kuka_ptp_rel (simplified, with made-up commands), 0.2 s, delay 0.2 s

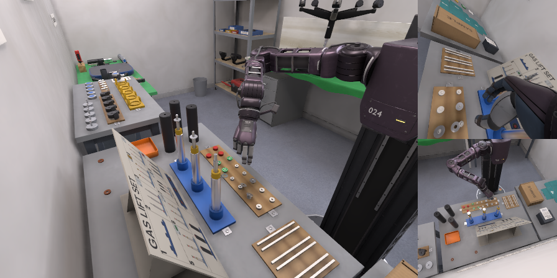R joints 76 71 -88 122 76 -46 6, 435 -181 148, 0 0 -100, 67 74 0, 34, tips 12 16 105, 20 62 106, 6 62 105, -8 34 55, -18 33 49. Torso joints 648. Base. Camera 775 243 561, -37 -76 -54, -89 45 -2

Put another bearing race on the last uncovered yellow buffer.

PTP_REL {A1 -4.35, A2 0.89, A3 -1.90, A4 -0.61, A5 -3.12, A6 4.81, A7 -1.94}
GRIP(33.6)
